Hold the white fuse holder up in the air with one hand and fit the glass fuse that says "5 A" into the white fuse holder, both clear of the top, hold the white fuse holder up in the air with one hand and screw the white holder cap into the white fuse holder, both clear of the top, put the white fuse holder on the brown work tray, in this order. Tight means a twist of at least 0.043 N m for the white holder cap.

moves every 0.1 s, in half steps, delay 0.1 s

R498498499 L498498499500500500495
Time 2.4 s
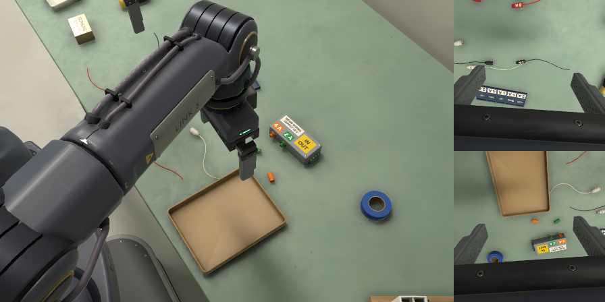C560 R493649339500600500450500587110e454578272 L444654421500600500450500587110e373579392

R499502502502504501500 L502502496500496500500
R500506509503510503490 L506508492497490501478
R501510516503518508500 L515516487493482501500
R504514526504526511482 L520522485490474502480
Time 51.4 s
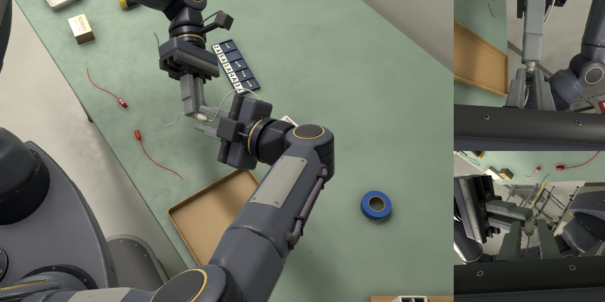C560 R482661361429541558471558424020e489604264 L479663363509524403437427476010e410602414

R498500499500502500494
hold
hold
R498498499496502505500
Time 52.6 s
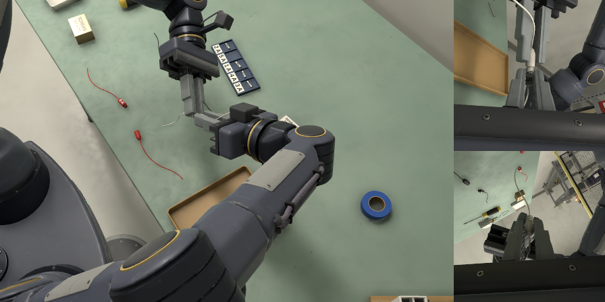C560 R482661361430541558429450450011e484597271 L479663363509524403437426476010e410602414

R498498499421546567500
R498500499418548568500
R498500499421548567500
R498500499422548565500
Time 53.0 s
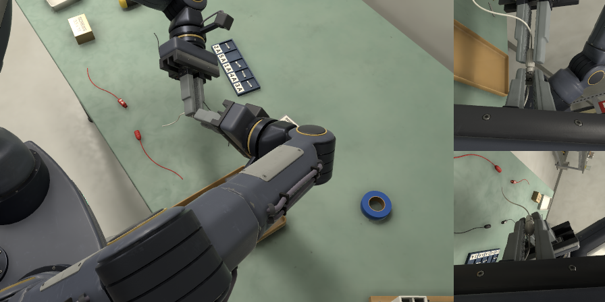C560 R482661361430541558458410513011e481595275 L479663363509524403437426476010e410602414

R498498499418548568500
R498498499421548567500
R497500501421548567500
R498500499422546565500
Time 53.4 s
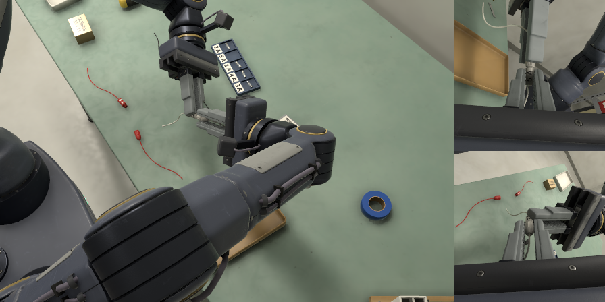C560 R482661361430541558515429569011e479593279 L479663363509524403437426476010e410602414

R498498499421548567500
R498498499420548569500
R498498499420548569500e486494526
R498500499421548567500
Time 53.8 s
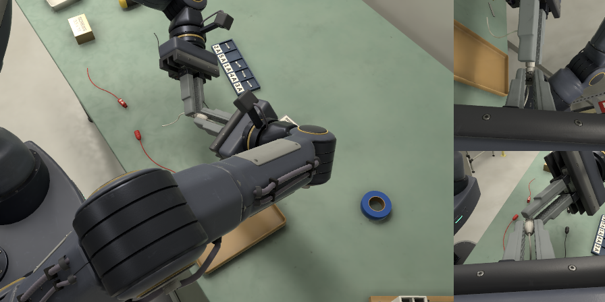C560 R482661361430541558561494579012e476591283 L479663363509524403437426476010e410602414

R497500501419548566500
R498500499419548566500
R498498499418548568500
R498498499421548567500
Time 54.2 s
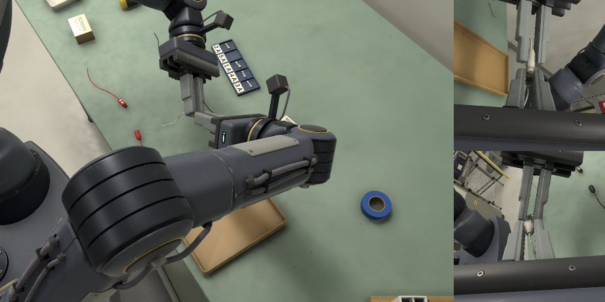C560 R482661361430541558568564537011e473590288 L479663363509524403437427476010e410602414

R498500499421548567500
R498500499421548567500
R498500499421548567500
R498498499425544563510
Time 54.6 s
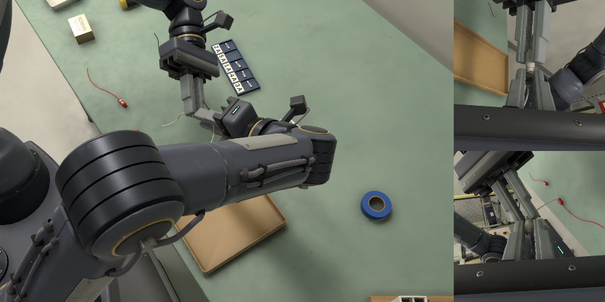C560 R482661361430541558530591471011e471589292 L479663363509524403437426476010e410602413

R498498499451528539509
R498498499483510514500
hold
R498500499506498496500
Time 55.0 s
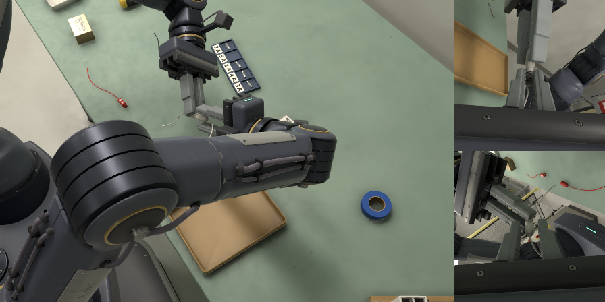C560 R482661361430541558501582443021e470589294 L479663363509524403437427476010e410602414

R498500499532482473500
R498498499562464447500e506502492
R497498497576454436500
R496498498582452432500
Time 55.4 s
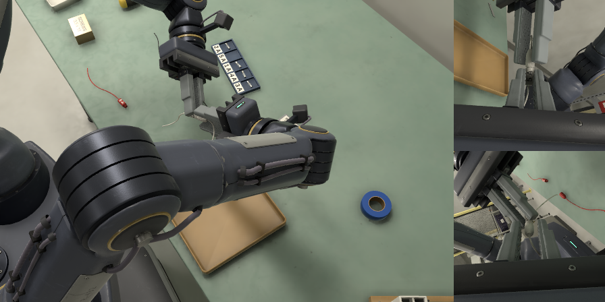C560 R482661361430541558530591471021e470589293 L479663363509524403437427476010e410602414

R499498497582452432500
R499498497580452431500
R498498499580452431500
R498500499579452433500
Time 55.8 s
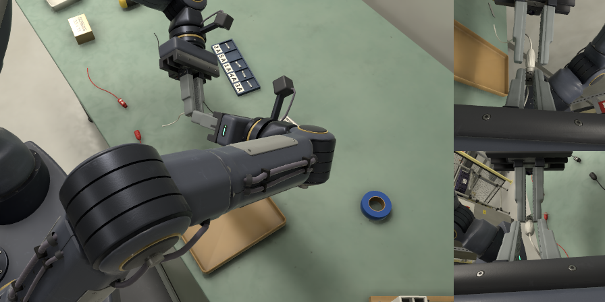C560 R481661361430542558569562538020e473590288 L479663363509524403437427476010e410602414

R499500497578454435500
R501498498582452432500
R498498499581452434500
R498498499579452433500
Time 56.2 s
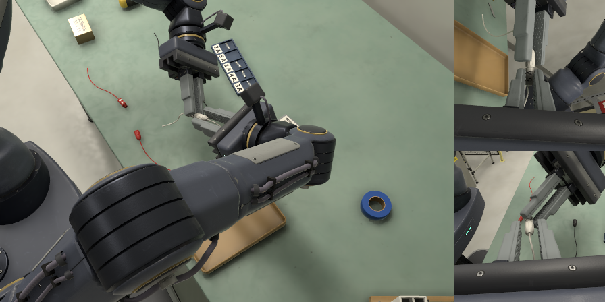C560 R482661361430541558561492579020e475591284 L479663363509524403437427476010e410602414

R498500499578454435500e509506489
R499498497582452432500
R498498499579452433500
R499498497580452431500
